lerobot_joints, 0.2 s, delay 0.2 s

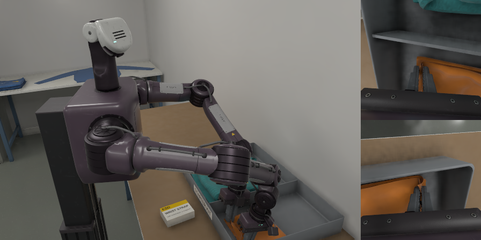R joints 87 16 -126 71 -61 22 43, 477 -123 831, -26 4 -97, -94 -25 24, 3. L joints 86 8 -123 77 -51 18 87, 445 -1 832, -21 -16 -96, 94 25 -25, 8. Torso joints 796. Base. Camera 232 -866 1645, 4 91 -40, 100 -7 -5
{"right_j1.pos": 87.1, "right_j2.pos": 15.9, "right_j3.pos": -125.6, "right_j4.pos": 70.8, "right_j5.pos": -60.7, "right_j6.pos": 22.2, "right_j7.pos": 42.7, "right_grip.pos": 3, "left_j1.pos": 86.4, "left_j2.pos": 8.3, "left_j3.pos": -123.4, "left_j4.pos": 76.5, "left_j5.pos": -50.8, "left_j6.pos": 18.3, "left_j7.pos": 87.1, "left_grip.pos": 7, "t1.pos": 796.1, "forward.pos": 0.0, "left.pos": 0.0, "turn_left.pos": 0.0}

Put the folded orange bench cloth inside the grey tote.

{"right_j1.pos": 86.9, "right_j2.pos": 16.6, "right_j3.pos": -125.2, "right_j4.pos": 72.6, "right_j5.pos": -60.6, "right_j6.pos": 21.0, "right_j7.pos": 43.6, "right_grip.pos": 20, "left_j1.pos": 86.3, "left_j2.pos": 9.1, "left_j3.pos": -123.2, "left_j4.pos": 78.1, "left_j5.pos": -50.8, "left_j6.pos": 17.3, "left_j7.pos": 87.6, "left_grip.pos": 20, "t1.pos": 796.1, "forward.pos": 0.0, "left.pos": 0.0, "turn_left.pos": 0.0}
